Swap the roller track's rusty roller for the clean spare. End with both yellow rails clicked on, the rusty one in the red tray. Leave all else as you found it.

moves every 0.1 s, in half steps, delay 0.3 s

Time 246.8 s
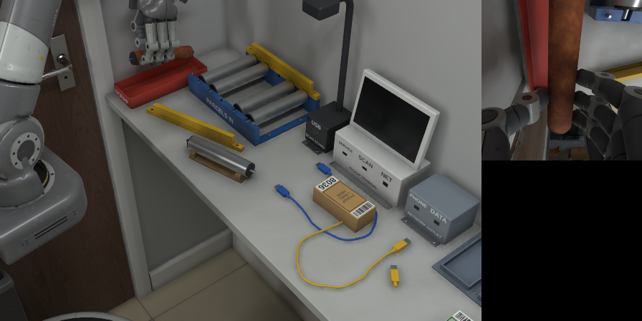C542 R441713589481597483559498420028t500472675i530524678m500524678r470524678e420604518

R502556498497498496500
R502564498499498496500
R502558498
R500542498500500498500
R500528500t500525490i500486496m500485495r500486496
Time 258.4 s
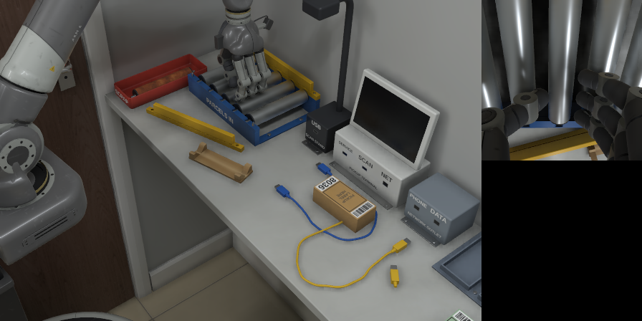C542 R498726573500600493558494419035t500471674i530529677m500529678r470529678e439611513

R498486502
R496466501500498500500t500491503
R492452497500490500500t500494502i500500501m500499501
R487450490500478500500t500501500i500497500m500498500
R482468484500464500500t500508498i500496499m500497499r500497499
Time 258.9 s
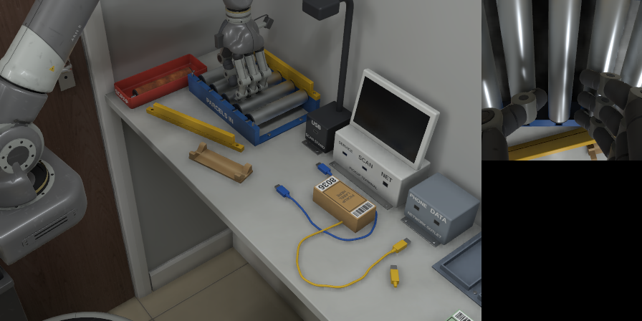C542 R498725573500600493558494419041t500467675i530532678m500532678r470529678e438610513

R476488481500454500500t500504499i500497500m500498500r500499500
R472500478500448500500t500505499i500497500m500498500r500498500
R470502478502446498500t500512497i500493499m500493499r500494499
R473504476502446498500t500502500i500499500m500499500r500499500
R472504478500446500500t500507498i500496499m500496499r500497499
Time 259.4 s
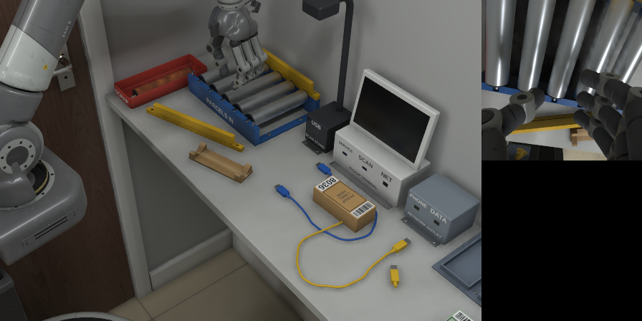C542 R494716570502600494577494437040t500466676i530530678m500530677r470528678e433604507

R472506478500446500500t500497502i500502501m500502501r500503501
R472506478500448498500
R470504478502448498500t500497502e490484469
R472504478502446500500t500500501i500500499m500500501r500501500
R475506477500446500500i500499500m500499500
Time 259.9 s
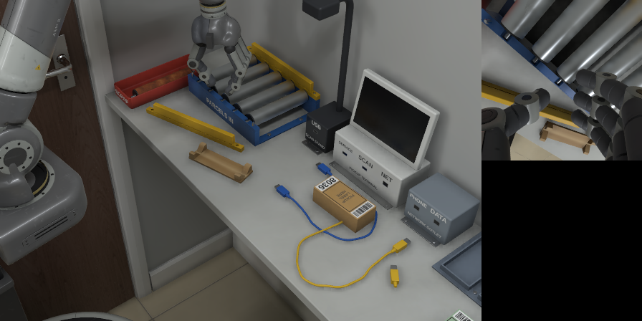C542 R486717564506600497599494485029t500473674i530526678m500526677r470525677e429598499

R472506478500448500500t500501500i500499500m500499500r500499500
R470504478502448500500
R473504476502446500500t500501500i500499500m500499500
R474506479500446498500r500499500
R474506481500448498500
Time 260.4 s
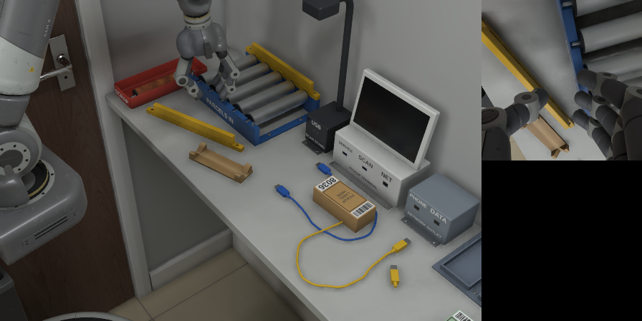C542 R479718558507600502593492535033t500471676i530527678m500527678r470527678e425593491

R474504481500452500500
R480502481500460500500
R489502491500476500500
R496502498
R500500500500500502500
